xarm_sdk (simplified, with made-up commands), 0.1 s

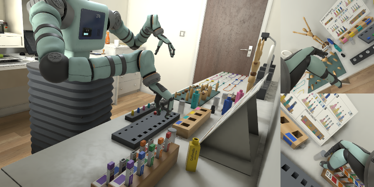R 538 -178 112, 1 1 -100, 98 -18 0, 9, tips 13 24 104, 13 55 106, 5 36 62. L 359 331 266, 0 0 -100, -100 0 0, 81, tips 13 10 103, 18 -89 104, 3 -90 105. Base. Camera 722 -863 396, -36 89 -29, 91 40 10
right.set_servo_cartesian([538.5, -177.8, 112.1, 179.8, -0.8, 79.8])
right.set_gripper_position(91)
right.move_thumb(12.7, 24.2, 104.1)
right.move_index(12.6, 54.5, 105.7)
right.move_middle(5.5, 36.4, 62.4)
left.set_servo_cartesian([359.2, 331.1, 266.2, 180.0, -0.1, -90.0])
left.set_gripper_position(850)
left.move_thumb(12.8, 10.4, 103.3)
left.move_index(17.8, -89.1, 104.2)
left.move_middle(3.4, -89.6, 105.2)
base.move(0.0, 0.0, 0.0)

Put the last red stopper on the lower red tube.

right.set_servo_cartesian([517.0, -131.5, 100.6, 179.9, -0.5, 79.9])
right.set_gripper_position(90)
right.move_thumb(12.9, 24.7, 104.2)
right.move_index(12.6, 53.9, 105.6)
right.move_middle(5.5, 36.5, 62.0)
left.set_servo_cartesian([359.1, 331.1, 266.2, 180.0, -0.2, -90.0])
left.move_thumb(12.7, 10.3, 103.3)
left.move_middle(3.4, -89.5, 105.2)
base.move(-0.1, 0.0, 0.0)
